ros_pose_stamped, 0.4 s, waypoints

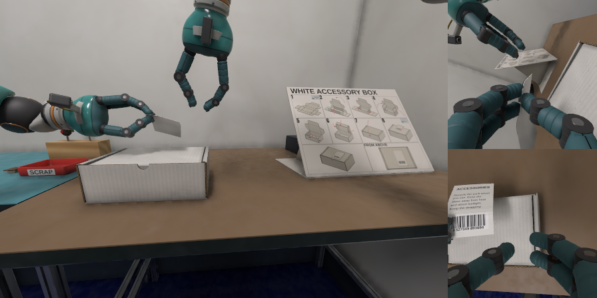R 527 50 1000, 29 19 -94, 7 -98 -18, 16, tips 0 -17 145, 12 16 146, -12 16 146. L 544 179 967, 18 -98 -1, -30 -4 -95, 0, tips 0 6 146, 12 -6 147, -12 -8 146. Base. Head 0 12. Camera 189 0 967, 98 0 -21, 0 -100 0
right_pose: {position: {x: 0.5274, y: 0.0495, z: 1.0002}, orientation: {x: -0.984, y: -0.024, z: -0.149, w: 0.094}}
right_gripper: {position: 0.0160}
right_thumb: {thumb_x: 0.0000, thumb_y: -0.0173, thumb_z: 0.1454}
right_index: {index_x: 0.0115, index_y: 0.0160, index_z: 0.1464}
right_middle: {middle_x: -0.0115, middle_y: 0.0157, middle_z: 0.1463}
left_pose: {position: {x: 0.5441, y: 0.1791, z: 0.9673}, orientation: {x: 0.170, y: -0.691, z: 0.701, w: 0.045}}
left_gripper: {position: 0.0000}
left_thumb: {thumb_x: 0.0000, thumb_y: 0.0055, thumb_z: 0.1456}
left_index: {index_x: 0.0115, index_y: -0.0063, index_z: 0.1472}
left_middle: {middle_x: -0.0115, middle_y: -0.0076, middle_z: 0.1464}
base: {forward: 0.0000, left: 0.0000, turn_left: 0.000}
head: {pan: -0.001, tilt: 0.212}

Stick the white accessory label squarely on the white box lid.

right_pose: {position: {x: 0.5453, y: 0.0877, z: 0.9965}, orientation: {x: -0.988, y: -0.043, z: -0.131, w: 0.072}}
right_gripper: {position: 0.0165}
right_thumb: {thumb_x: 0.0000, thumb_y: -0.0174, thumb_z: 0.1450}
right_index: {index_x: 0.0115, index_y: 0.0163, index_z: 0.1465}
right_middle: {middle_x: -0.0115, middle_y: 0.0161, middle_z: 0.1465}
left_pose: {position: {x: 0.5171, y: 0.1715, z: 0.9434}, orientation: {x: 0.176, y: -0.684, z: 0.698, w: 0.120}}
left_thumb: {thumb_x: 0.0000, thumb_y: -0.0075, thumb_z: 0.1393}
left_index: {index_x: 0.0115, index_y: 0.0050, index_z: 0.1424}
left_middle: {middle_x: -0.0115, middle_y: 0.0005, middle_z: 0.1432}
base: {forward: 0.0004, left: -0.0003, turn_left: 0.000}
head: {pan: -0.004, tilt: 0.214}
